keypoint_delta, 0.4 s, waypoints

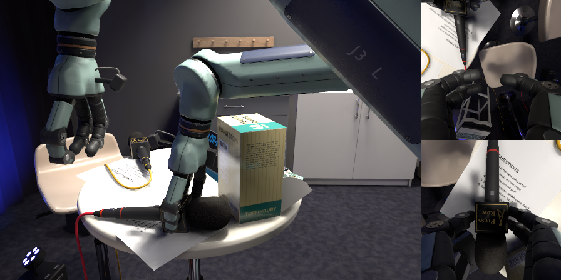R -69 343 588, -20 98 5, 26 0 97, 62, tips 0 -43 176, 15 42 178, -15 42 178. L -242 200 533, -12 99 -8, -7 -9 -99, 34, tips 0 29 158, 15 -28 160, -15 -28 160. Camera 1296, 0 31 95, 100 2 0

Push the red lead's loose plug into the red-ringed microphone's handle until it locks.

R504480499497500493501500508t500494500i500505500m500505500 L500500500t500500500i500500500m500500500
